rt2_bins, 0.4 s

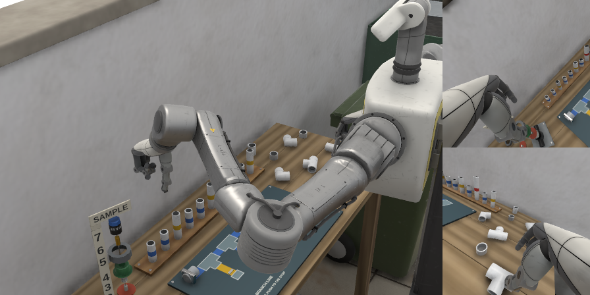R 303 -540 90, 2 31 -95, 100 -3 1, 39, tips 12 12 134, 16 87 135, 7 47 80, -11 44 71. L 544 399 453, 0 3 -100, -94 34 1, 37, tips 13 -14 134, 16 -87 135, 7 -47 80, -11 -43 72. Base. Camera -134 1336 1245, 40 -75 -52, -89 -45 -4

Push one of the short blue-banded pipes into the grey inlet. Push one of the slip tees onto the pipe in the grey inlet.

0 117 118 118 134 129 116 164 128 128 128 128 130 128 128 128 129 128 127 128 156 101 63 132 127 96 176 128 127 128 128 130 128 128 128 128 128 128 128 128 128 128
